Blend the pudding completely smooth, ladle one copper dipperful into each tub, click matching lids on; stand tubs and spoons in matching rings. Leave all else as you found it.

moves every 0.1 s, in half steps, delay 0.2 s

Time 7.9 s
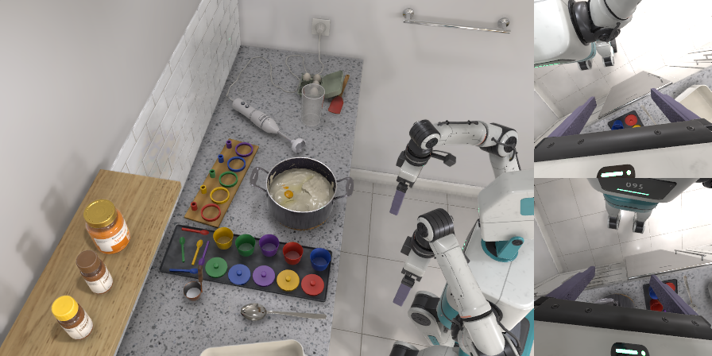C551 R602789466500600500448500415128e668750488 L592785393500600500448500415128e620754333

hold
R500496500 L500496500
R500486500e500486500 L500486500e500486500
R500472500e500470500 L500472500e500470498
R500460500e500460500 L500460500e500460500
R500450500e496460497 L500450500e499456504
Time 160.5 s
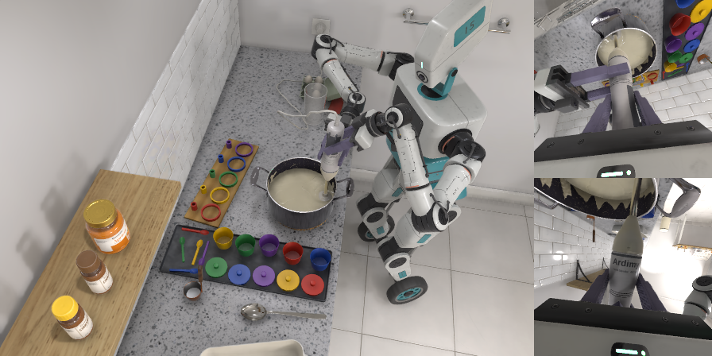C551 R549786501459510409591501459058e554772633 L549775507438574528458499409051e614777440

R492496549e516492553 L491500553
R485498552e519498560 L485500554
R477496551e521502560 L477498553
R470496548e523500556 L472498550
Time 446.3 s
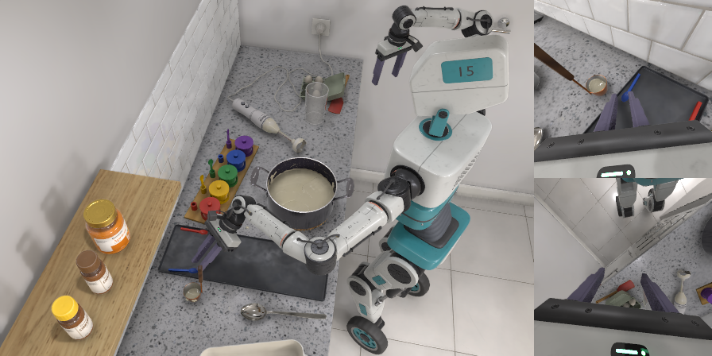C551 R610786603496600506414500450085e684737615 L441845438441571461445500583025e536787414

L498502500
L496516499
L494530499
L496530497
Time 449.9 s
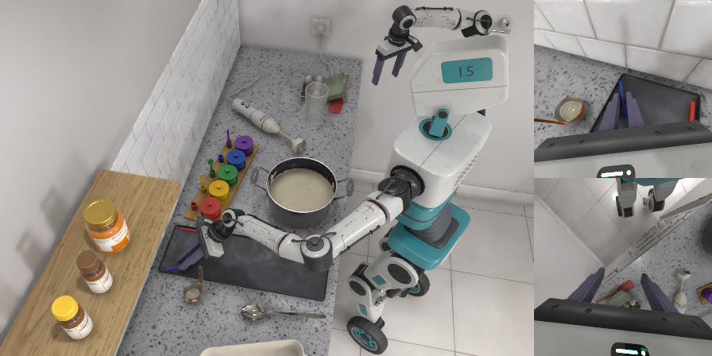C551 R610786603496600506414500450085e684737615 L426851442431568477468500595015e534789417

hold
hold
hold
hold
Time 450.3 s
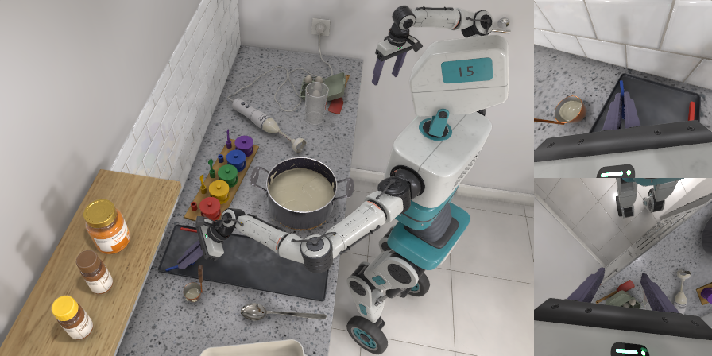C551 R610786603496600506414500450085e684737615 L426851442431568477468500595006e534789417

hold
hold
L502488502500498500500
L503474505504496499500
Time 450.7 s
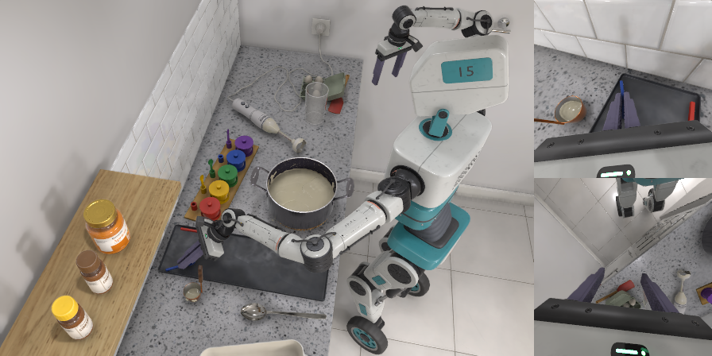C551 R610786603496600506414500450085e684737615 L426851442431568477468500595006e534789417

L508464515510490500500
L512460526516484501500
L516464537522478500500
L520468542525474498500
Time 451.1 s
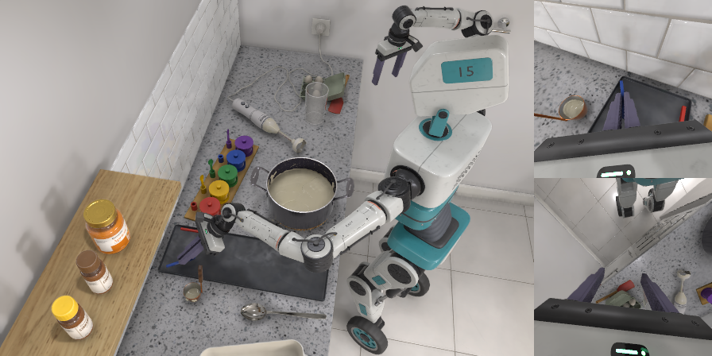C551 R610786603496600506414500450085e684737615 L428844445432570477461493592006e534788417

L521470544527472498500
L521472544526472500500
L521472546526472500500
L523474548527472498500
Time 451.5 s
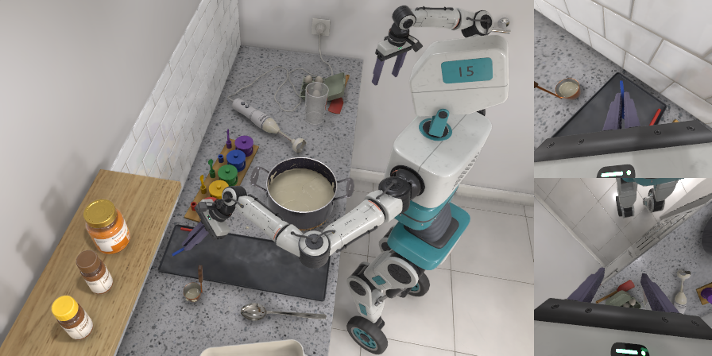C551 R610786603496600506414500450085e684737615 L433837454438575478443476579006e532788420

L522474550527472498500
L522476550525472498500e484492524
L522476550525472498500e483490528
L522476552527472498500
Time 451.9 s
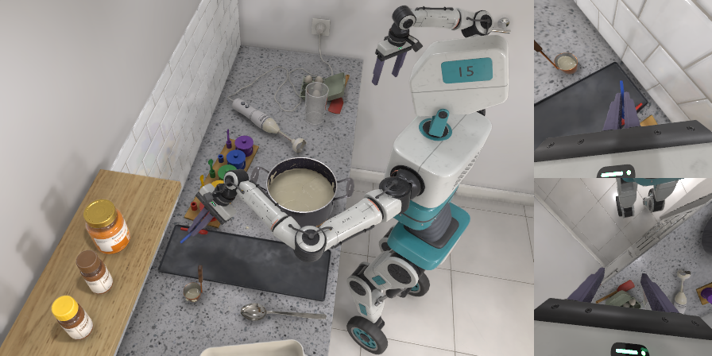C551 R610786603496600506414500450085e684737615 L438832465443580480428463559006e528787425

L522478552527472498500
L520476552525472498500
L520476554525472498500
L522476554525472498500
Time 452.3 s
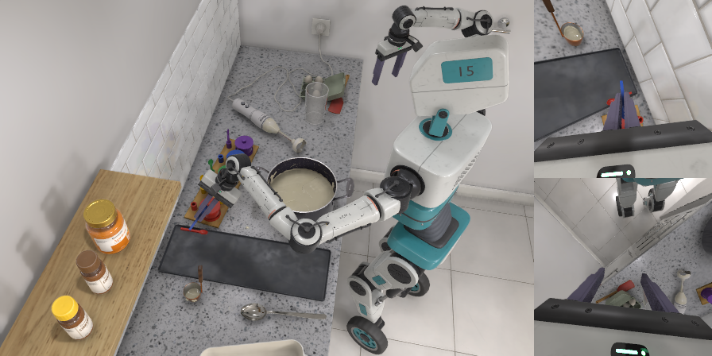C551 R610786603496600506414500450085e684737615 L442826477448584485418455534006e525786431

L521478556525472498500
L521480558525472496500
L520484562525470496500
L518484564525470498500
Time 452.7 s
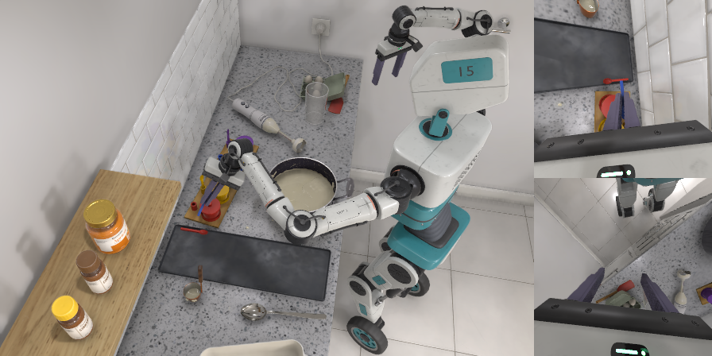C551 R610786603496600506414500450085e684737615 L447821489452587490412453507006e522785438

L518484564524472500500e488494535
L518484564525472498500e493494533
L520484564525470498500e492496537
L518486564525470498500e492496539
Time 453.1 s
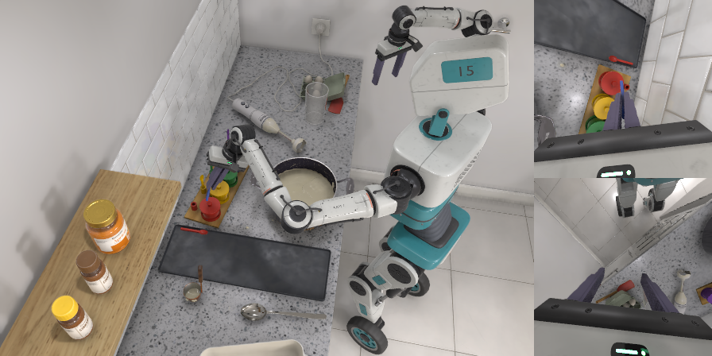C551 R610786603496600506414500450085e684737615 L451818503455589496413455478006e520784446

L516486565525472498500e494496536
L516488565525472498500
L513494569525470498500
L508500572525470498500
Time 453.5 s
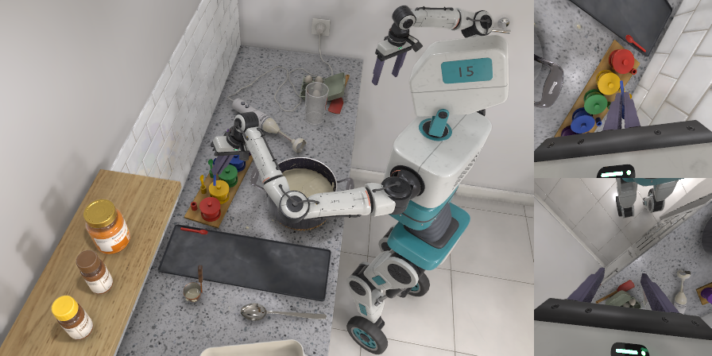C551 R610786603496600506414500450085e684737615 L455815517457590503420463452006e518783455

L506504574525470498500
L506506574522470500500
L505508572522470500500
L501510571522470500500
